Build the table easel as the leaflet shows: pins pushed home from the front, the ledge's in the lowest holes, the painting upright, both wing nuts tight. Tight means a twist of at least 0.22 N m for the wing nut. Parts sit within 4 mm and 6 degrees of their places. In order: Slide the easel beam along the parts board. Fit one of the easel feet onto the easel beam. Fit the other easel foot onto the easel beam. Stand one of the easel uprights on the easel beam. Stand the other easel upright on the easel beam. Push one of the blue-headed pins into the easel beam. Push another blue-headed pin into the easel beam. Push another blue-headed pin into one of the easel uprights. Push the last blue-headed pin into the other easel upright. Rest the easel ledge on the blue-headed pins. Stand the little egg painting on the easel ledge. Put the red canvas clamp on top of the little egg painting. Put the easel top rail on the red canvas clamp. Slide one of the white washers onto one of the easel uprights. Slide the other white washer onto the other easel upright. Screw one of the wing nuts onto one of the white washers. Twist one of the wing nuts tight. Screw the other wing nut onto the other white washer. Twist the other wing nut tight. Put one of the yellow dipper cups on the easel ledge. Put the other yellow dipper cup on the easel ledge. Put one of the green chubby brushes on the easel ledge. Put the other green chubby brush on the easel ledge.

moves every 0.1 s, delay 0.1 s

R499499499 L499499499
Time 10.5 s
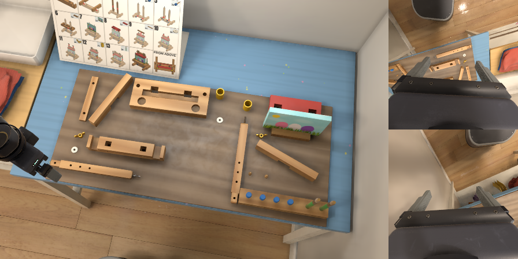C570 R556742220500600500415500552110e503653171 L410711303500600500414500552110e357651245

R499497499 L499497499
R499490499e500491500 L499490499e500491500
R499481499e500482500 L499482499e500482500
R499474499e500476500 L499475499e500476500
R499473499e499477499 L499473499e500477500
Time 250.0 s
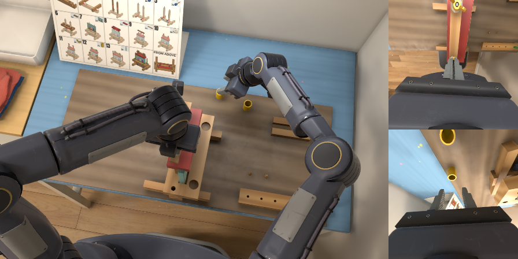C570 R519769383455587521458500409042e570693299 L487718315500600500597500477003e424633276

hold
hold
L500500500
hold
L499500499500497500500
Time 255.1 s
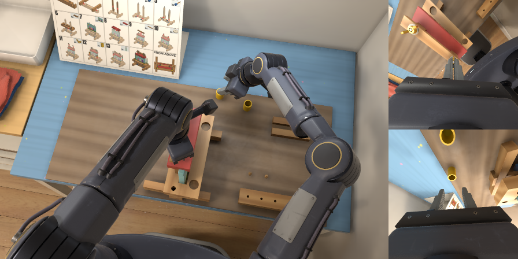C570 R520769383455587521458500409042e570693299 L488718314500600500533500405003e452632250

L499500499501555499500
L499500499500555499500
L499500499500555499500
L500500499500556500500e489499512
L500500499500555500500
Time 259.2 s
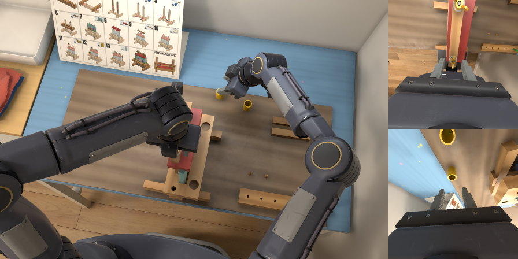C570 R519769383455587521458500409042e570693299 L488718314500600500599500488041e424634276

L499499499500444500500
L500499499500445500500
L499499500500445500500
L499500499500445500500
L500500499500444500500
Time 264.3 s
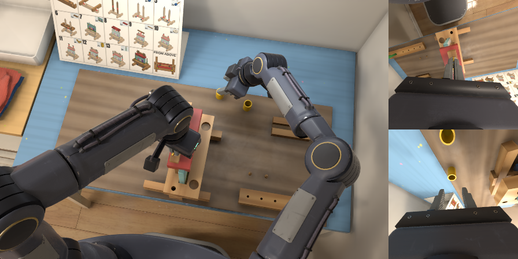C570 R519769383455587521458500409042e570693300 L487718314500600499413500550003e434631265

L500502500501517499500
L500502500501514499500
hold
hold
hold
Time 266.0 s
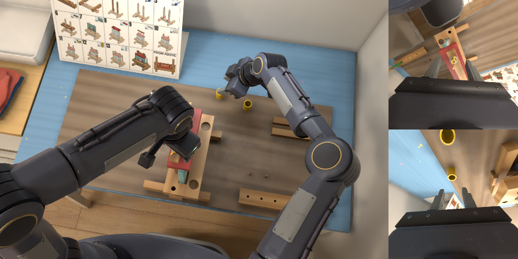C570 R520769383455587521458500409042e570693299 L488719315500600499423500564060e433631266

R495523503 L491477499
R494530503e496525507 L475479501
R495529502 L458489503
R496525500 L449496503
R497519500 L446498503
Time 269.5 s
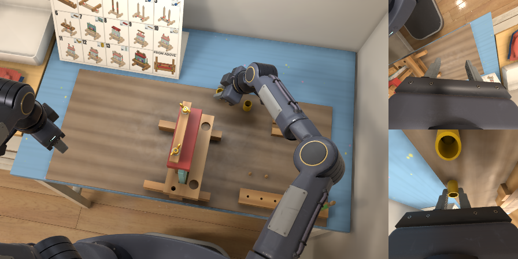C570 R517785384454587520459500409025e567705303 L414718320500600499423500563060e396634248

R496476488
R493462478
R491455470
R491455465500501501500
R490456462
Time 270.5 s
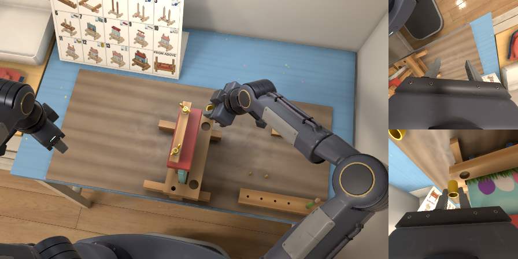C570 R507753353454586521457500410025e575670284 L414718320500600499423500563060e396634248

R494498485500500501500
R498499495
hold
hold
hold
R500507500e503507504
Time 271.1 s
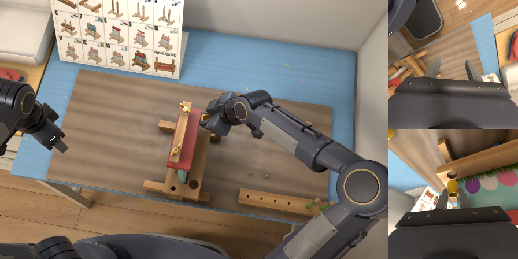C570 R505752348453586521457499410025e575666280 L415718320500600499423500563060e396634248

R501514500501500500500
R501516500
R500514499
R499511499
R500509499
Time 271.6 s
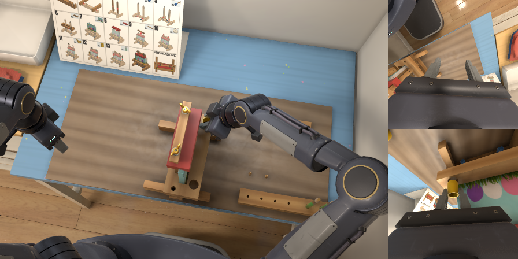C570 R505758348453586522457500410025e576669283 L415718320500600499423500563060e396634248

R501508499
R500507499
R500504499
hold
hold
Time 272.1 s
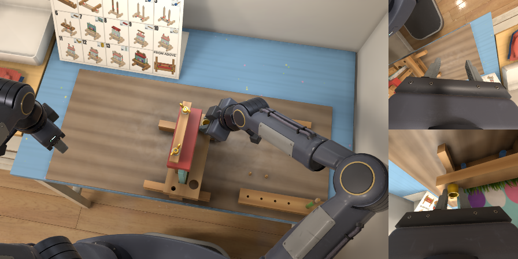C570 R505762348453586522457500410025e576671284 L415718320500600499423500563060e396634248

R500500499500500500517
hold
hold
hold
hold
hold
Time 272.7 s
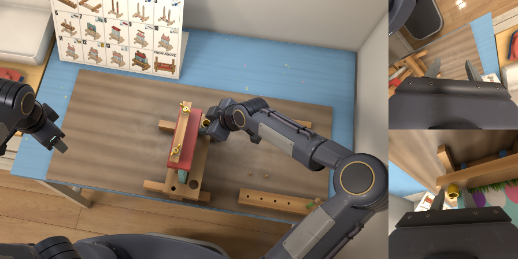C570 R505762348453586522457500410042e576671284 L414718320500600499423500563060e396634248

R505492498
R514480495
R526478501
R537486514500499499500
R542501527
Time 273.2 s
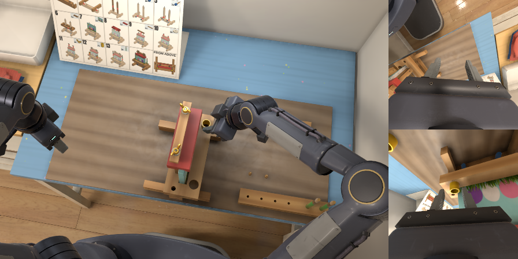C570 R510756348453586522457500410042e579669279 L414718320500600499423500564060e396634248

R544512533500499499500
R541520534
R539522534500500499500
R536522532
R530519527500500499500
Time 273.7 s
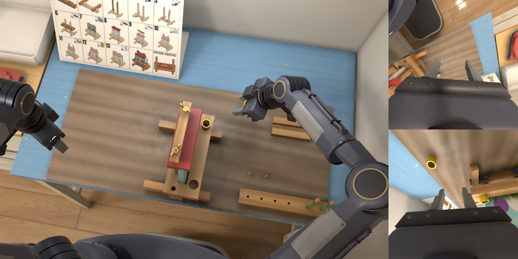C570 R532762364454586521458500409042e584683284 L415718320500600499423500563060e396634248

R520513518
R510506508
R502500501
hold
hold
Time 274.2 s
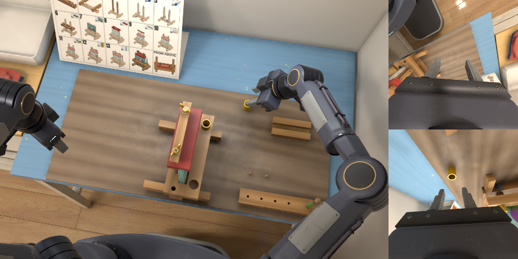C570 R541768372454587521459500409042e583691288 L415718320500600499423500564060e396634248

hold
hold
R499499500
hold
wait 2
R498511501
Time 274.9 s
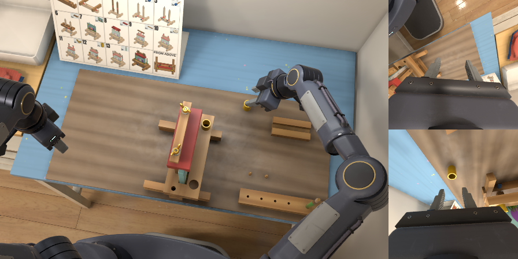C570 R541768373455587521458500409042e583691288 L415718320500600499423500563060e396634248

R497524502
R496532502
R496531501
R497525501e499520505
R497519500
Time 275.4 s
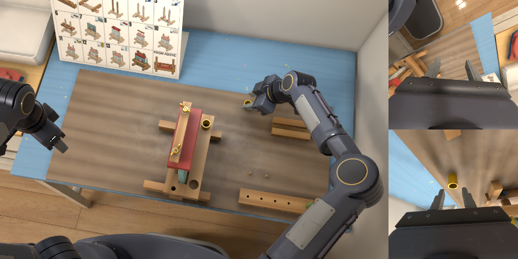C570 R540778374455587521458500409042e582698291 L415718320500600499423500563060e396634248

R498510500
hold
R500499499
hold
hold
hold
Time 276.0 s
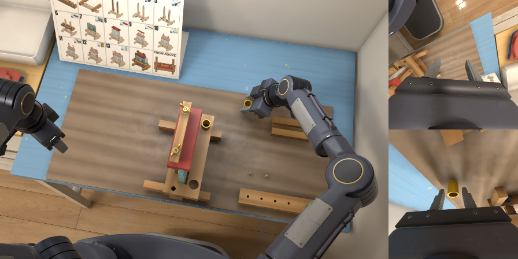C570 R539785374455587521458500409042e582702292 L415718320500600499423500563060e396634248

R500499499500499500460
R500499499500499500460
R500499499500500500460
hold
R500500499500500500468
hold
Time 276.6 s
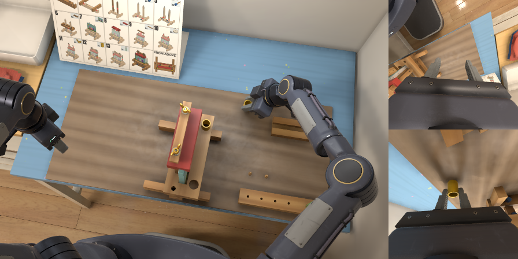C570 R539785374455587520459500409025e582702292 L415718320500600499423500563060e396634248

R496493494
R491482484
R485473473501498500500
R479471461501495500500
R475473455500491501500
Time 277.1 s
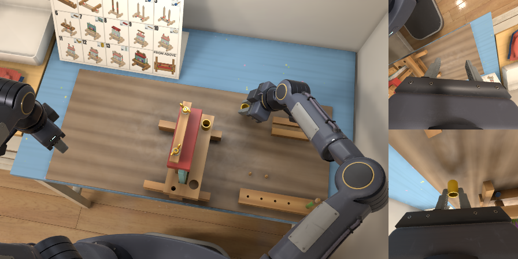C570 R534777366454587520461501408025e584695288 L415718320500600499423500563060e396634248

R475474453499488501500
R474474452500486501500
R474474450500486500500
R474476451500486501500e504481482
R473477451499485501500e503483483
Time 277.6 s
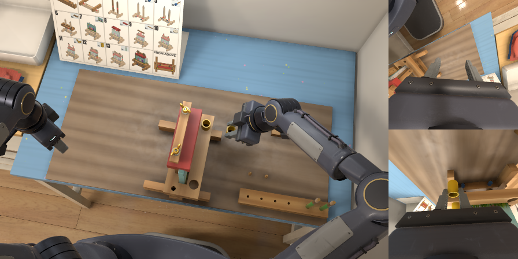C570 R521764342451586511481501402025e587679277 L415718320500600499423500563060e396634248

R472478452500485501500e500484486
R470479451500485501500e498483487
R469482452500488501500e495483490
R467485452500492501500e492481491
R467488457500496500500e490482494
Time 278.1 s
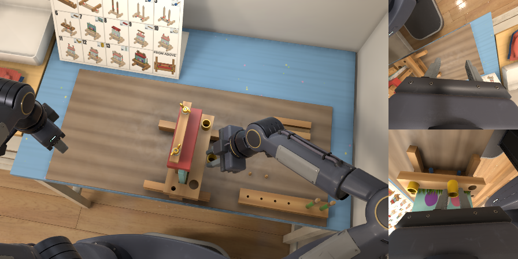C570 R506754317449586499504501400025e587670270 L415718320500600499423500563060e396634248

R470491464499498500500e488484498
R478495475
R490498488
hold
hold
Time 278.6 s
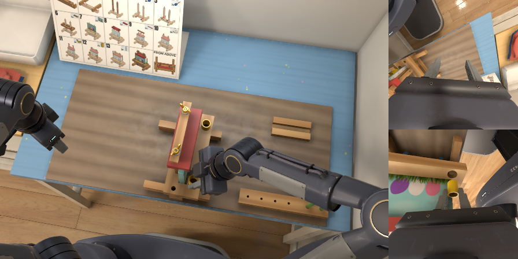C570 R496752304449586497507500400025e582662268 L414718320500600499423500563060e396634249

hold
R500507499
R500514499500500501500
R500517499
R500515499
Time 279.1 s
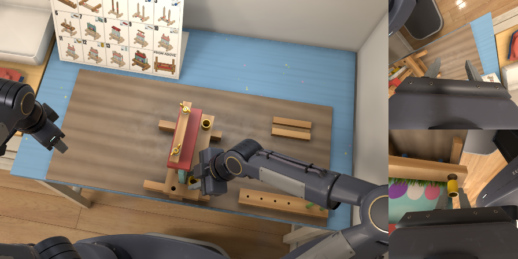C570 R496755304448585497507500400025e583664270 L414718320500600499423500563060e396634249

R500511499
R499509499
R500508499
R500508499
R500505499
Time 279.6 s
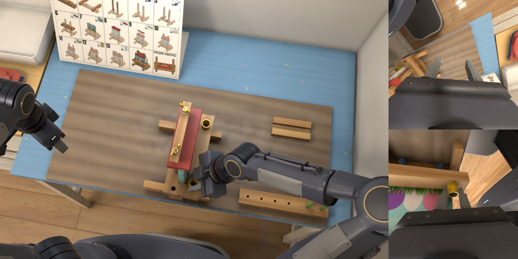C570 R496761304448585497507500400025e582667273 L415718320500600499423500563060e396634248

hold
hold
R499500499500500500514
R499500499500500500513
hold
hold
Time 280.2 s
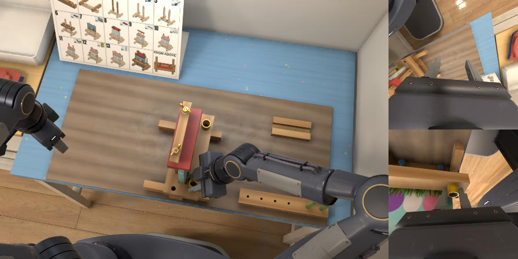C570 R496762304448585497507500400033e582667274 L415718320500600499423500563060e396634249

R505494499
R514483500500501498500
R526479500501504494500
R535484500501508489500
R540492500500511485500
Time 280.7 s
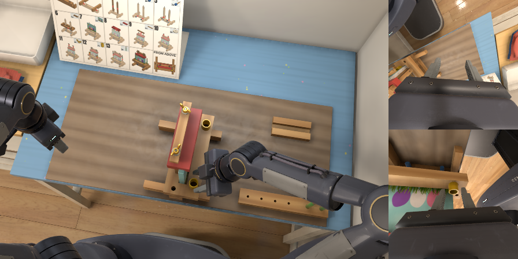C570 R501757304451587498504501400038e583663267 L415718320500600499423500563060e396634248

R543494501499512483500
R544495501498511483500
R545496501497511483500
R546496500497512483500
R545497498497512484500
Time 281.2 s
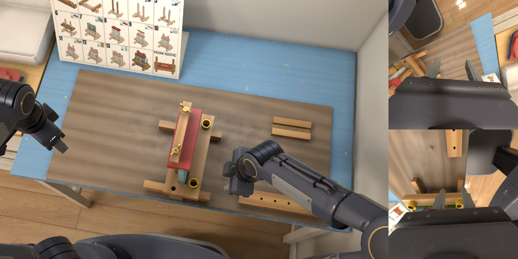C570 R521754305475597504487500401038e576649255 L414718320500600499423500563060e396634249

R545498496496512484500e494493494
R545498495495512484500e496497498
R545498494494511484500
R544499491493511484500
R544499489493512484500
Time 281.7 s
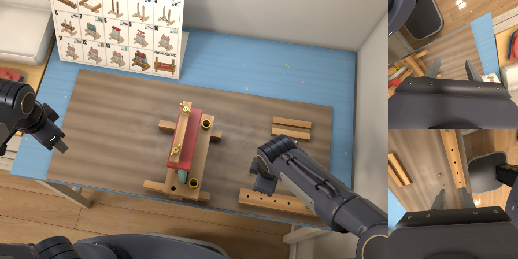C570 R544753304503600499466500406038e572645251 L415718320500600499423500564060e396634249

R543500487493512484500
R543499486492511485500
R543499485491511485500
R539499485491511487500
R532499486491510488500
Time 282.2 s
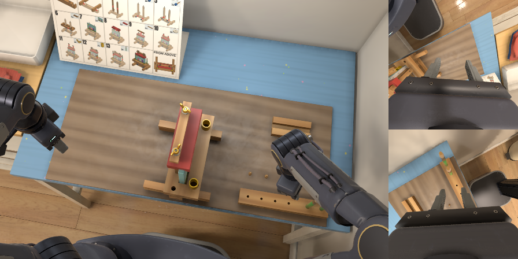C570 R569752297530593480445500416038e572646254 L415718320500600499423500563060e396634249

R522499490494507492500
R510499495497503496500
hold
hold
hold
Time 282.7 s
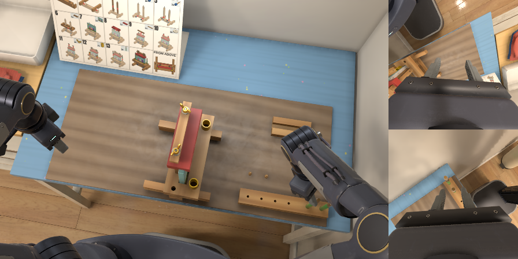C570 R579752294538587468437500423038e573648257 L415718320500600499423500563060e396634249

hold
hold
R500501499
hold
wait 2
R501513497
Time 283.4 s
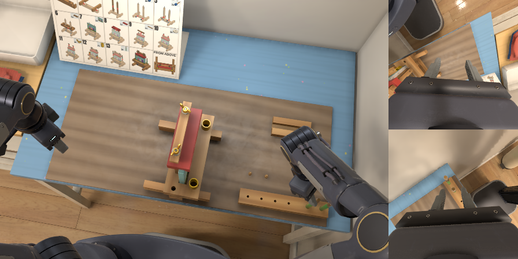C570 R579753294538587468437500422038e573648258 L415718320500600499423500563060e396634249

R503527496e511515514
R504534495e513520518
R503532496e511519517
R502528496
R502522497
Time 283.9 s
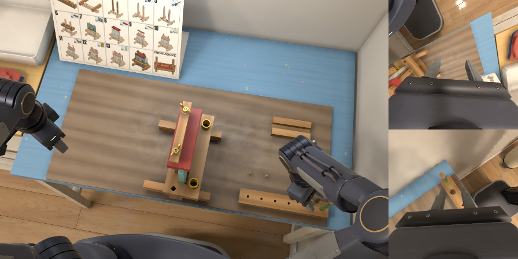C570 R581767292538587468437499423038e577655264 L415718320500600499423500563060e396634249

R501512498
hold
R500499499
R500499499
R500500499500500500462
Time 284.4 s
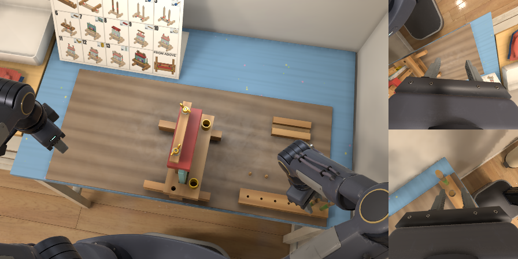C570 R581771292538587468437500422038e579658267 L415718320500600499423500563060e396634248

hold
hold
hold
hold
hold
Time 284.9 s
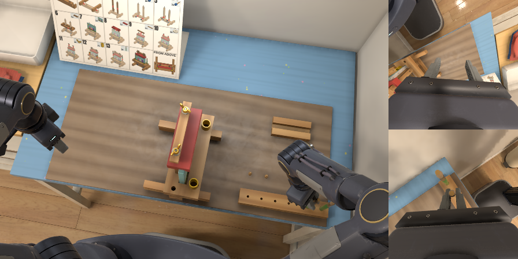C570 R581771292538587468437500422011e579658267 L415718320500600499423500563060e396634249

R500497499
R500485499
R498473499
R491468500500497500500
R482471499500494500500
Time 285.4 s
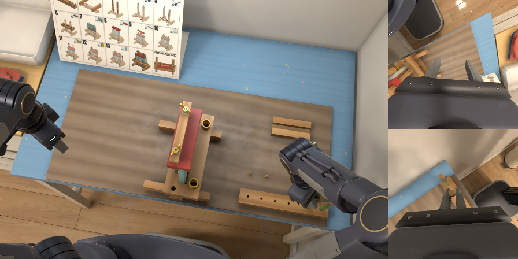C570 R581764292539587469437500422011e577655264 L415718320500600499423500563060e396634249

R467478499500490500500
R453484498500486500500
R445487498500484500500
R444487498500483500500e485495510
R444487497500483501500e485497512
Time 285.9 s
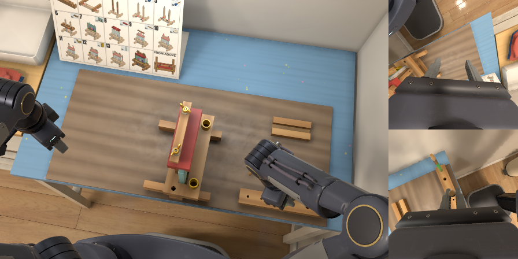C570 R560754291545587479456500410011e569647262 L415718320500600499423500563060e396634249

R446487497500484501500e483497514
R446487497500484501500e480497517
R446487497500484501500e478499520
R445486497500484501500e475500521
R444486497500484501500e471501522
